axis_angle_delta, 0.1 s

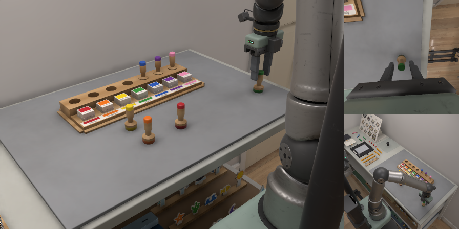R 364 -256 927, 0 0 -100, 0 -100 0, 42. Camera -229 556 1371, 67 -54 -51, -64 -77 -1

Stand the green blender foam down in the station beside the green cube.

position: -0.1 0.0 -0.6; rotation: -0.59 -0.26 -0.76 0.1
